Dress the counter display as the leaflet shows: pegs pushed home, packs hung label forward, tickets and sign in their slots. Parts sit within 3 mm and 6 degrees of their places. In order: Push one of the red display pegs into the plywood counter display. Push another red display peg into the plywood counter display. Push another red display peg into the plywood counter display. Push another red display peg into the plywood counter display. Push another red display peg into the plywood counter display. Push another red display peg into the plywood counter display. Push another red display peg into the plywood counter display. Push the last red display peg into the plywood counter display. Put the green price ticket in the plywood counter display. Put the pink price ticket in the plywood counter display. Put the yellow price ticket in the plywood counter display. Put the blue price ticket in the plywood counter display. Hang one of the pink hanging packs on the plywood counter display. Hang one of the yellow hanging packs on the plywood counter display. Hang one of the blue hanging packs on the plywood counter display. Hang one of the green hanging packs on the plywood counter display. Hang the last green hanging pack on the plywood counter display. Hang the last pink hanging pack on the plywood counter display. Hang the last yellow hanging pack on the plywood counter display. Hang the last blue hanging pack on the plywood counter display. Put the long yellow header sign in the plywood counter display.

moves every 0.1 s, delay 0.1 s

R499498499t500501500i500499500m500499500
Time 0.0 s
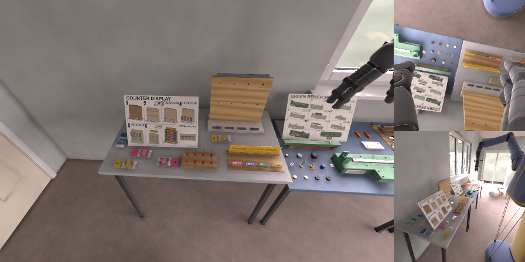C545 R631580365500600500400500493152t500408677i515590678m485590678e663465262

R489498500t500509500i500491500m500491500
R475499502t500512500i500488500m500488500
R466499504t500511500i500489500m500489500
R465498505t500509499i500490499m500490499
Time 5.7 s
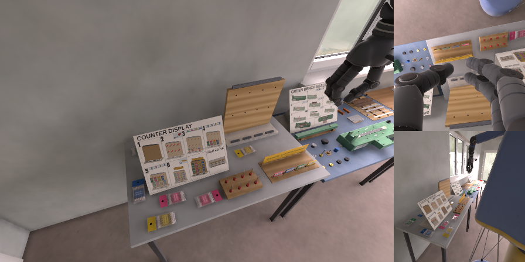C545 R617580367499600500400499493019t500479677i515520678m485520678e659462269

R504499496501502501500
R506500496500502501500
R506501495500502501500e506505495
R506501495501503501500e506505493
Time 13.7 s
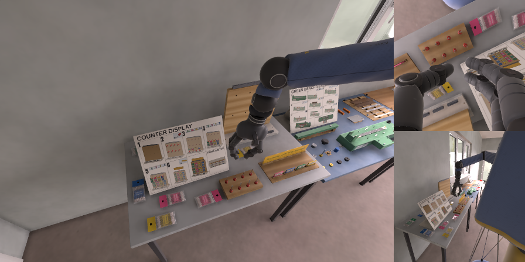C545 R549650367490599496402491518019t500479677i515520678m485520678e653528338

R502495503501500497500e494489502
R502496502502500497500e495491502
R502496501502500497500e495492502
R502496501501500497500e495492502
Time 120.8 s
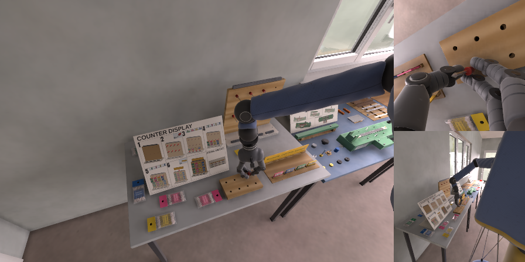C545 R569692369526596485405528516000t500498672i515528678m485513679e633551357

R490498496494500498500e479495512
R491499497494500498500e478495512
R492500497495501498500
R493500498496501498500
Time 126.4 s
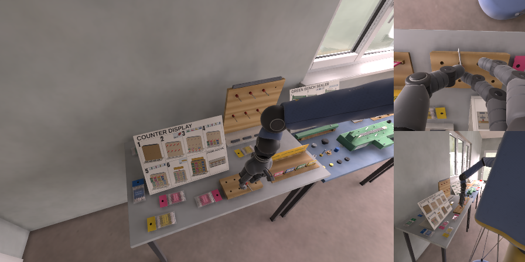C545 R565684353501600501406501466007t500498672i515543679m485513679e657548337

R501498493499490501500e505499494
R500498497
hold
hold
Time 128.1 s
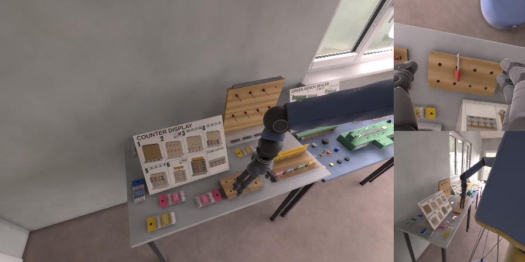C545 R565684352500600500409500458139t500418677i515580678m485580678e658547336

Rt500508500i500488500m500488500
Rt500507500i500488500m500488500
Rt500506500i500488500m500487500
Rt500506500i500488500m500488500
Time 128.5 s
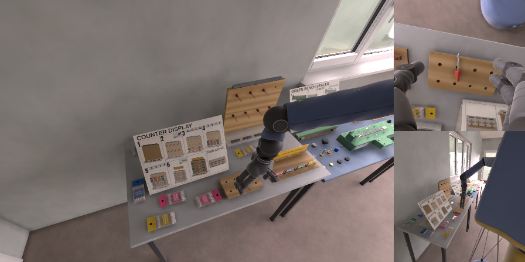C545 R565684352500600500409500458117t500427677i515566678m485566678e658547336

Rt500507500i500488500m500488500
Rt500508500i500488500m500487500
Rt500509500i500488500m500488500
Rt500509500i500488496m500488495
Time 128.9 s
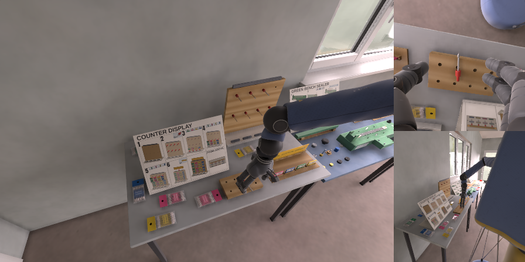C545 R565684352500600500409500458093t500436677i515552678m485551678e658547336

Rt500510500i500488491m500488489
Rt500510500i500487484m500487483
Rt500510500i500488486m500489487
Rt500511495i500489491m500489492
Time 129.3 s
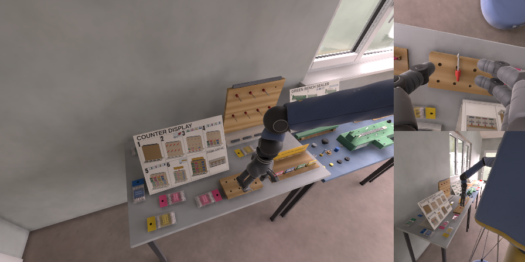C545 R565684352500600500409500458065t500448677i515535664m485535663e658547336

Rt500512489i500490496m500490497
Rt500512485i500490499m500489499
Rt500512486i500494500m500495500
Rt500510491i500495500m500495500
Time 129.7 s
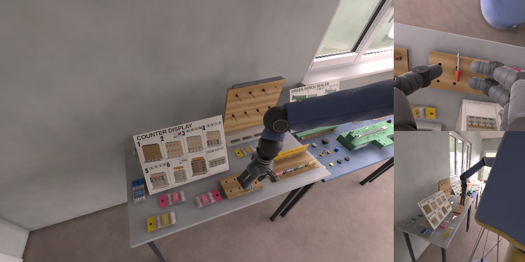C545 R565684352500600500409500458038t500463663i515524660m485524660e658547336

Rt500508496i500496500m500497500
Rt500506499m500497500
Rt500505500
Rt500507500
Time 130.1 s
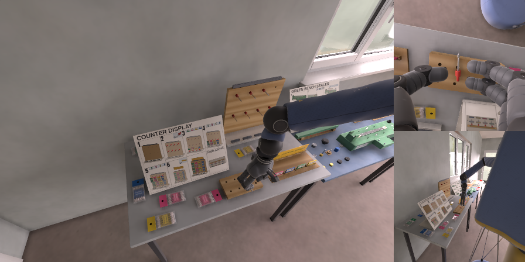C545 R565684352500600500409500458026t500472658i515521660m485521660e658547336

hold
Rt500501500
Rt500500499i500498499m500498499
Rt500502500i500499500m500499500
Rt500502500
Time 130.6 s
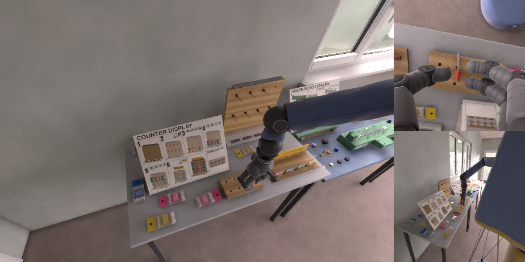C545 R565684352500600500409500458021t500476658i515520660m485520660e658547336

Rt500503499i500498499m500498499
Rt500501500i500501500m500501500
Ri500501500
Rt500500501m500501501
R499500499t500502501i500498501m500498501
R499508499t500501500i500499500m500499500e505515496
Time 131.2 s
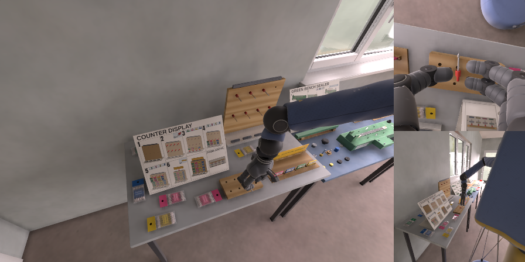C545 R565684352500600500409500458019t500479659i515520660m485520660e658547336

R500517499500499499500t500502500i500498500m500498500
R501521499500498500500t500502499i500499499m500499499
R500521500t500499500i500499500m500500501
R500518499500499500500t500501499i500498499m500499499e504518497
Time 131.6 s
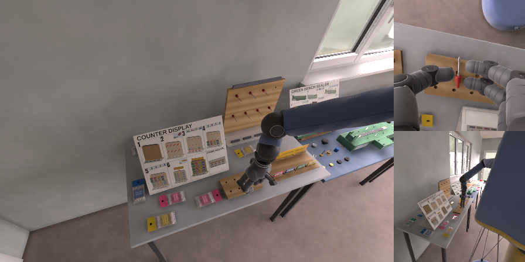C545 R566693352500600500410500457015t500481658i515518660m485518660e658555336

R499515498t500503499i500497499m500497499
R499510499i500497499
R499506500t500500501i500501501m500500501
R499504499
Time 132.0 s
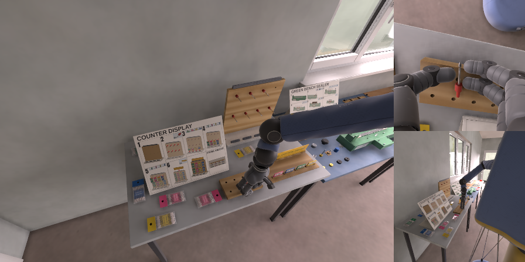C545 R566699352500600499410500456011t500483657i515516659m485516659e658560337

R499504499
R499502499m500501500
hold
hold
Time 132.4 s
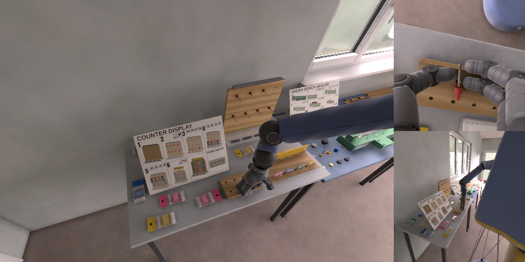C545 R566700352500600499410500456014t500481658i515518660m485518660e658561337

Rt500505500i500495500m500495500
hold
Ri500495500
Rt500504500i500495500m500495500
Rt500503500i500495500m500495500
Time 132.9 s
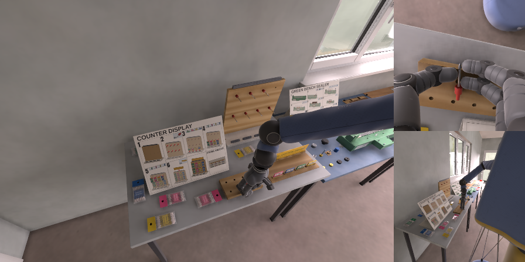C545 R566700352500600499410500456004t500486658i515512660m485512660e658561337

Rt500503500i500495500m500495500
Rt500504500i500496500m500496500
Rt500499500i500499500m500500499
Rt500501499i500498498m500499499
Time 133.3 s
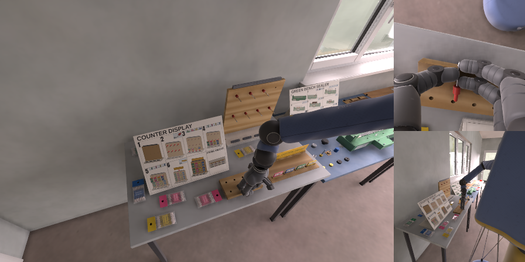C545 R566700352500600499410500456000t500489659i515509661m485509660e658561337

Rt500502497i500496497m500497498
Rt500504497
hold
Ri500496498m500497499
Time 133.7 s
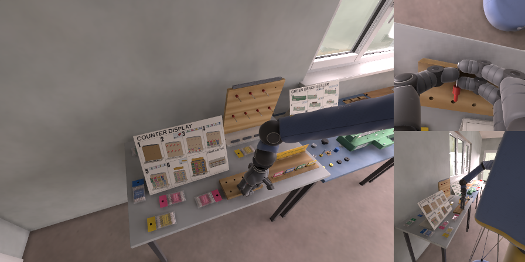C545 R566700352500600499410500456000t500488658i515509660m485508659e658561337

hold
hold
hold
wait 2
R499497499
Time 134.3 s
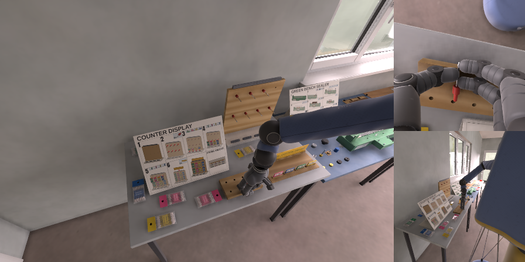C545 R566700352500600499410500456000t500488658i515509660m485508659e658561337

R500493499
R500490499
R499490499
R499490499
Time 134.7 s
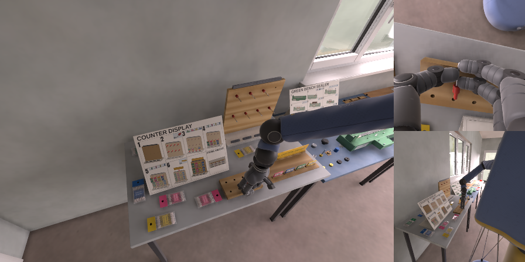C545 R566698352500600500410500456000t500488658i515508660m485507659e659559336

R499489499
R499491499
hold
hold
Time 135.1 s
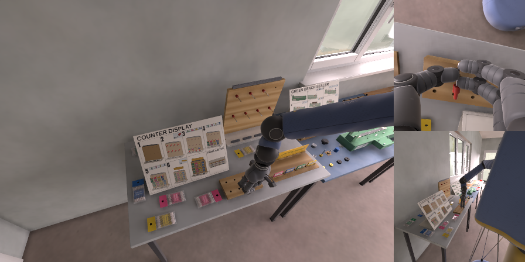C545 R566694352500600500410500456000t500488658i515508660m485507659e659558336

hold
R503484506
R509470516
R517463529501501500500e514477484
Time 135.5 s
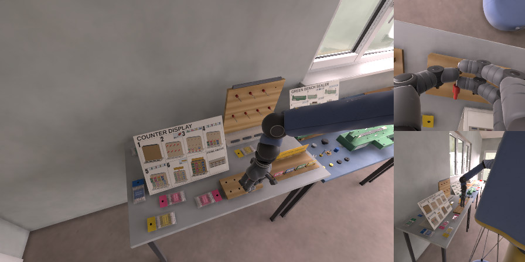C545 R567690354500600500410500456000t500488658i515508660m485507659e660557335

R525463540e515476482
R528464547500502499500e512479485
R529467549e508483489
R528469550500501499500e507485491
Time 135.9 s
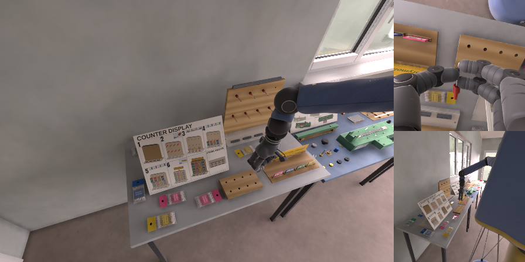C545 R579673374500600500409500458000t500488658i515508660m485507659e666544327

R528467550501501500500e504486493
R528467549501502499500e501486497
R528467548e498488501
R527467549501501499500e495487504
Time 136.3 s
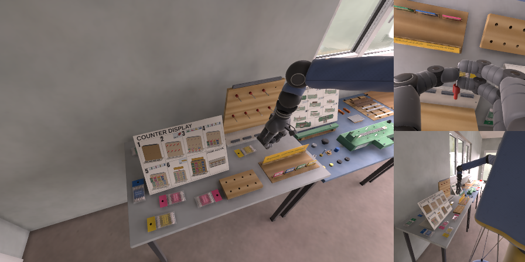C545 R592659396499600500408499460000t500488658i515508660m485507659e666538326

R528466549501501499500e493487506
R528466548501502499500e490488509
R528466547e487488512
R528467548501501499500e482480515
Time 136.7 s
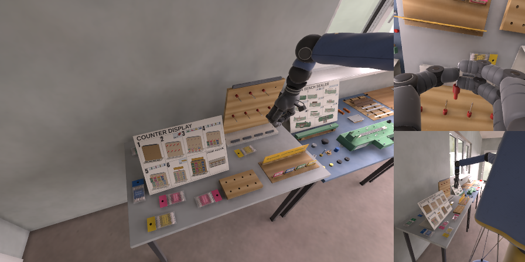C545 R605645417499600501408499462000t500488658i515508660m485507659e662532329

R527468549501502499500t500504499i500495498e476475519
R522470549e472479523
R516474547501501499500e470488526
R508483539e472497525
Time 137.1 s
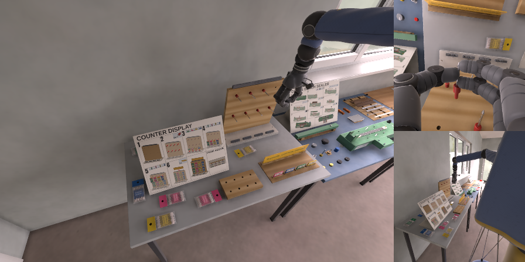C545 R615633439498600501407499464000t500489659i515508661m485508660e652523337

R501492527e477501520
R497497514
R497498506
hold
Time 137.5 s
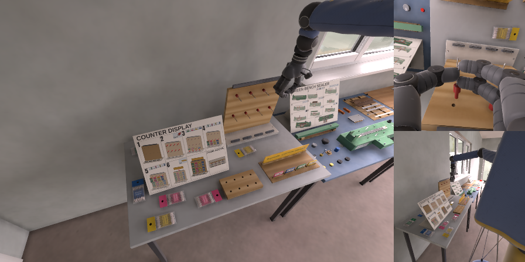C545 R616630447499600501407499464000t500489659i515508661m485508660e645522342

hold
hold
R498499499
hold
hold
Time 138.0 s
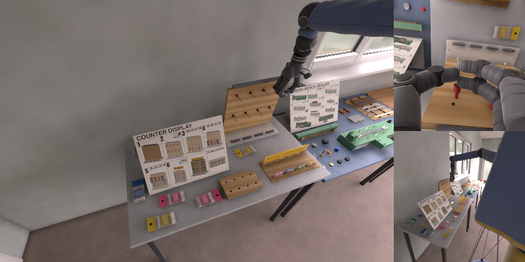C545 R616631447499600501407500464000t500489659i515508661m485508660e645522343

R499497502501502500500
R498496506501503500500
R497497506500503500500
R497498505
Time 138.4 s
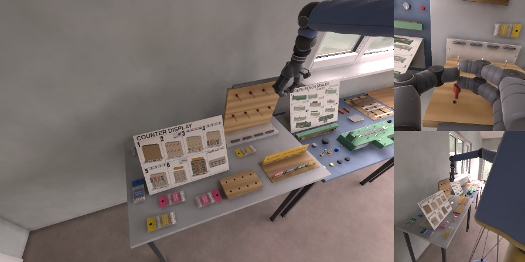C545 R615630449499600502406500466000t500489659i515508661m485508660e643522344

R498498503500501500500
R498497502
R499497501
R498498501
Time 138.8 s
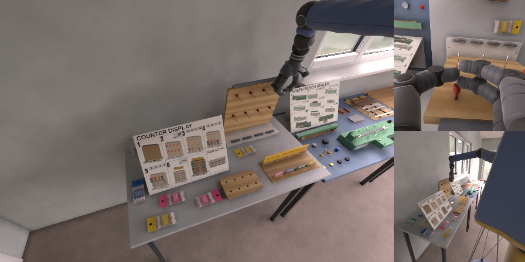C545 R615630451499600502405500468000t500489659i515508661m485508660e642522345

R498499501
R498498502
hold
hold
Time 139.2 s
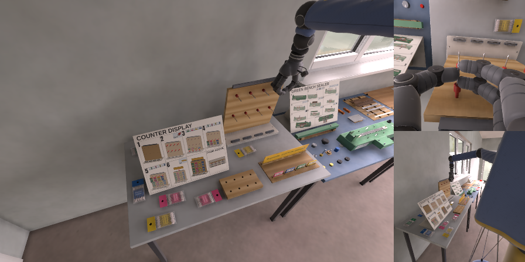C545 R615630452499600502405500468000t500489659i515508661m485508660e641523346

hold
hold
hold
hold
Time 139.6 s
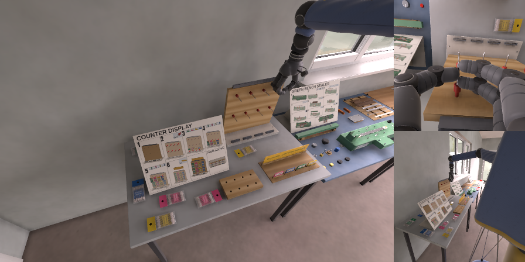C545 R615630452499600502405500468000t500489659i515508661m485508660e641523346

hold
R499498498
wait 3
R500498495
R501498491
R502497489
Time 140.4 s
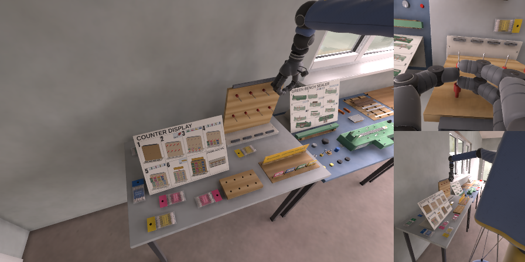C545 R615630451499600502405500468000t500489659i515508661m485508660e643523344

R502497490
hold
hold
R499499499
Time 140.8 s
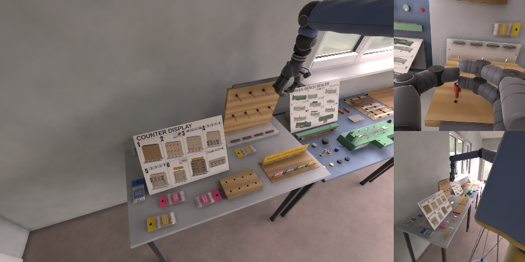C545 R616630448499600502405500468000t500489659i515508661m485508660e645522343

hold
hold
hold
R498498502500501500500
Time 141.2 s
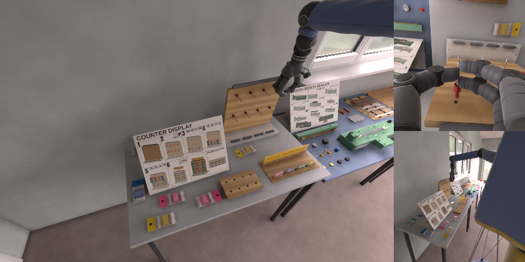C545 R616630448499600502405500468000t500489659i515508661m485508660e645523343

R496499506
R495500506501501500500
R496500505501501500500
R498499503
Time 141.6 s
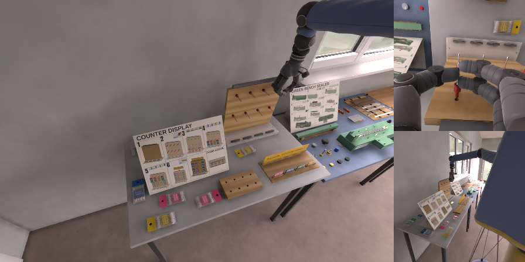C545 R615631451499600502405500469000t500489659i515508661m485508660e643523345

R498498502i500496497m500496498
R498498501
R497498502
R497498503
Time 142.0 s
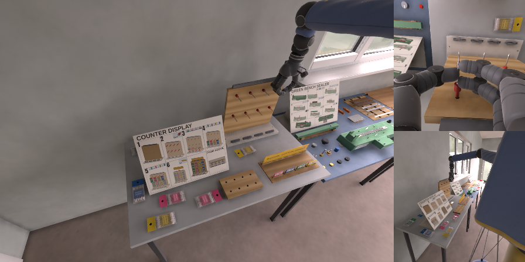C545 R615631452499600502405500470000t500489659i515508660m485508660e642523346

hold
hold
R499498498
R500498494
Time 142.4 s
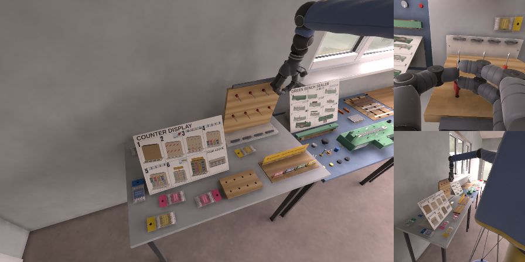C545 R615631453499600502405500469000t500488659i515508660m485508660e642523346

R501499491
R502498489t500503498i500498498m500498498e504499497
hold
hold
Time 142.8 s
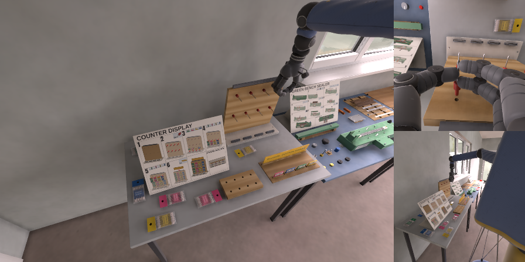C545 R615631449499600502405500469000t500488659i515508660m485508660e644522343

hold
R499499499
R499498499
R498497502
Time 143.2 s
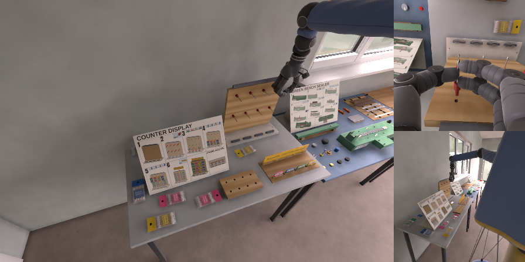C545 R615631449499600502405500469000t500488659i515508660m485508660e644522343

R497496505500501500500
R497497505
R497497503
R498498502
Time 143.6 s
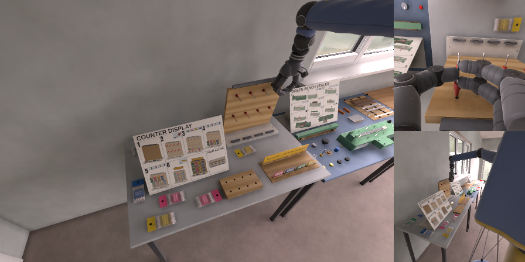C545 R615630452499600502405499470000t500488659i515508660m485508660e642523345

R498498501
R498498501
R498498502t500504497i500497499m500497498
hold
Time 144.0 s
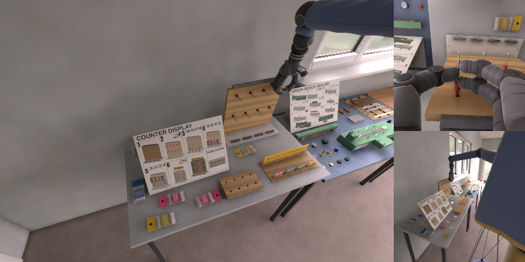C545 R615630453499600502404499470000t500488659i515508660m485508660e641523346

Rm500496498
hold
hold
R499498498
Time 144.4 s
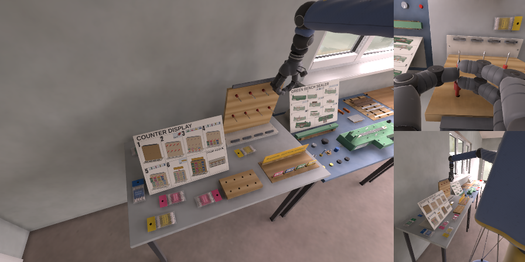C545 R615630453499600502405499470000t500488659i515508660m485508660e641523347

R500498495
R501498491
R502497489t500503498i500498499m500498499
R501497492
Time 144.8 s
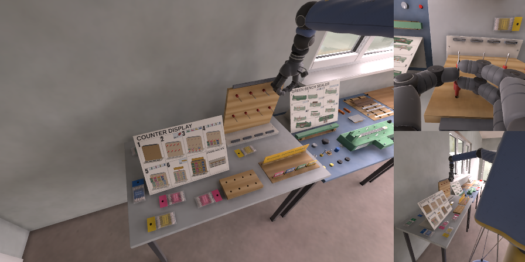C545 R615630450499600502405500470000t500488659i515508660m485508660e644523343

hold
hold
hold
hold
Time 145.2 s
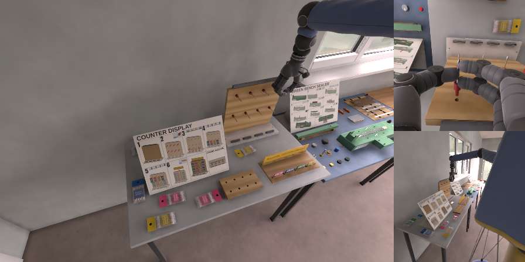C545 R615630450499600502405499470000t500488659i515508660m485508660e644523344

R498498502
R497497505
R497498505
R497498503
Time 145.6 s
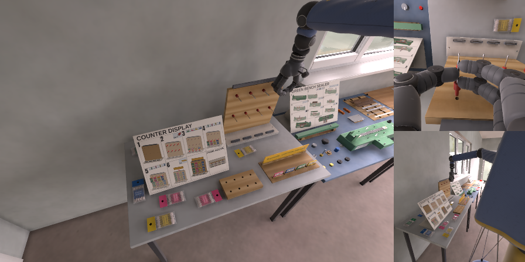C545 R615630451499600502405499470000t500488659i515508660m485508660e642523345

R498498502
R498498501
R498499501
R498498502t500504497
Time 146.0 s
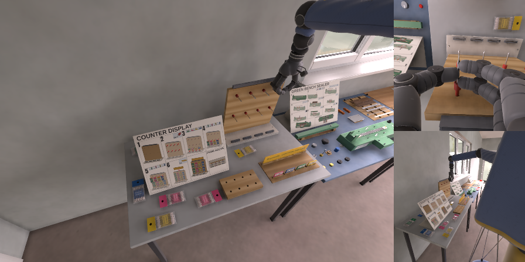C545 R614630453499600502405499470000t500488659i515508660m485508660e641523346

Rm500497498
R499499499
hold
Rm500497499
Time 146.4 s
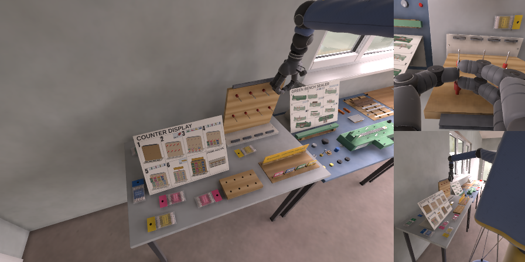C545 R614630453499600502405499470000t500489659i515508660m485508659e641523346

R499498499t500505497
R498498501t500505496i500497499m500496498
R498498503
R497498504i500498499
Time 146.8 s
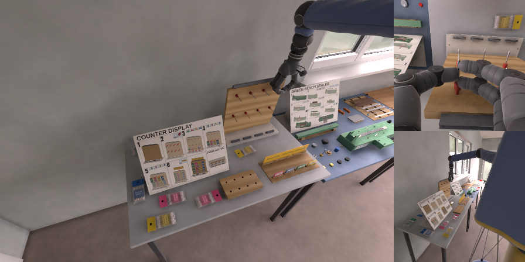C545 R614630454499600502405499470000t500489659i515508660m485508660e640523347

R497498505t500504497m500497499
R497498505
R498498504
R498498502t500505496i500497499m500496498
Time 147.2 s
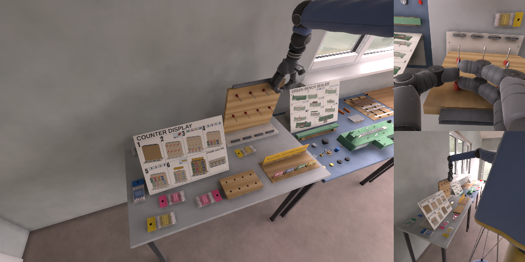C545 R613630456499600502405499470000t500489659i515508660m485508660e637524349

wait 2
Rt500502498i500499499m500498499
Rt500500501i500499500m500500501
Rt500498500i500502500m500502500
Rt500497500i500503500m500503500
